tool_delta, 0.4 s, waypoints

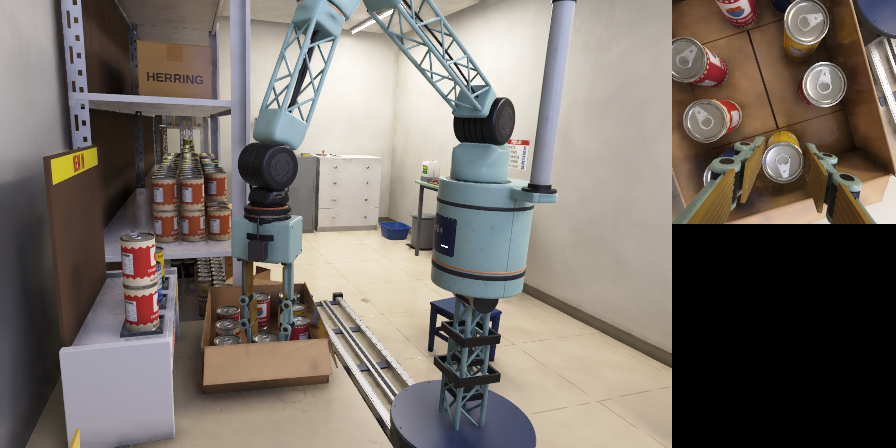R -123 413 850, 0 100 0, 98 0 -21, 51. Base. Camera 1244, 1 21 98, 100 -4 0

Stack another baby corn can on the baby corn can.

R502460348500500462492 B500500500
